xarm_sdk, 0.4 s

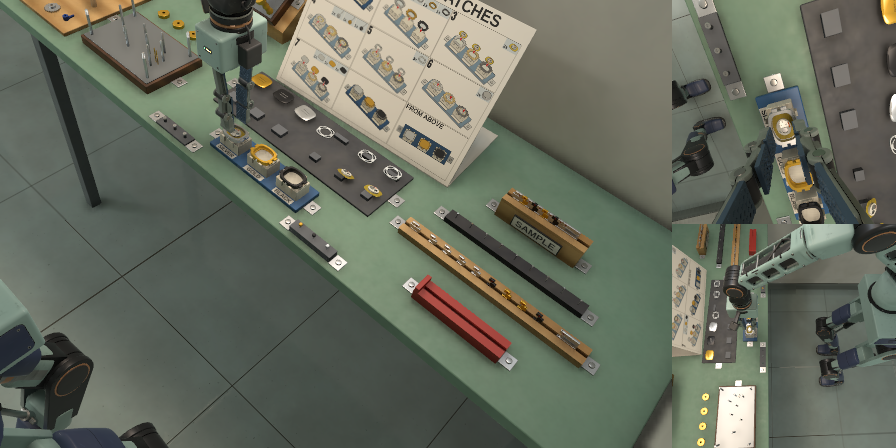R 554 72 901, -1 -2 -100, 100 0 -1, 23. Base. Camera 38 -537 1616, 51 36 -78, 67 -73 11
arm.set_servo_cartesian([554.0, 71.9, 901.1, -179.3, 1.4, 89.8])
arm.set_gripper_position(142)
base.move(0.0, 0.0, 0.0)

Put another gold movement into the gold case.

arm.set_servo_cartesian([553.6, 70.9, 910.4, -179.2, 1.4, 89.8])
base.move(-0.1, 0.2, 0.0)
